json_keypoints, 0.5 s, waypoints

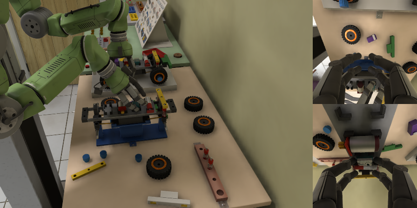R 347 -67 154, 60 -2 -80, 2 100 0, 41, tips 18 -28 147, 18 29 146, -18 26 146, -18 -26 146. L 299 81 161, 1 -18 -98, 100 0 1, 16, tips 18 16 146, 18 -16 146, -18 -16 147, -18 16 147. Base. Camera 281 -809 670, 14 80 -58, 99 -17 0
{"right": {"points": [275.7, -65.4, 249.9, 346.6, -97.7, 153.7, 347.8, -36.8, 153.4], "thumb": [18.5, -27.9, 146.6], "index": [18.4, 29.0, 146.4], "middle": [-18.4, 25.6, 145.9], "ring": [-18.4, -25.5, 146.0]}, "left": {"points": [298.3, 102.5, 279.4, 317.1, 81.3, 161.4, 281.0, 81.2, 161.2], "thumb": [18.5, 16.1, 146.4], "index": [18.4, -15.9, 146.5], "middle": [-18.4, -15.6, 146.9], "ring": [-18.4, 15.9, 146.6]}, "base": [0.0, 0.0, 0.000]}

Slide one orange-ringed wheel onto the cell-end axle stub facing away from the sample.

{"right": {"points": [274.8, -66.2, 262.3, 345.7, -97.4, 166.0, 346.9, -38.6, 165.8], "thumb": [18.5, -27.0, 146.6], "index": [18.4, 28.1, 146.4], "middle": [-18.4, 26.2, 145.9], "ring": [-18.4, -25.8, 145.7]}, "left": {"points": [298.2, 102.5, 279.4, 317.1, 81.3, 161.4, 280.9, 81.2, 161.2], "thumb": [18.5, 15.5, 146.3], "index": [18.4, -16.0, 146.4], "middle": [-18.4, -15.8, 146.9], "ring": [-18.4, 16.4, 146.8]}}
